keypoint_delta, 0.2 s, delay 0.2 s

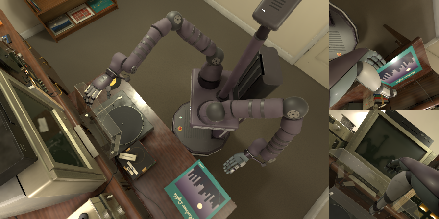R -373 883 425, -38 79 -48, -49 -61 -62, 114, tips 15 -24 137, 21 109 140, 4 109 141, -13 110 136, -28 111 118. L 393 1181 69, -80 10 -59, -8 -99 -6, 84, tips 15 8 141, 22 -93 141, 4 -91 141, -12 -87 137, -27 -95 122. Camera 1297, -1 92 39, 100 1 0

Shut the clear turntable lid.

R467545472499500500499499500t500500500i500500500m500500500r500499500l500500500 L500500500497471498502530501t500517497i500483500m500481499r500478499l500485497
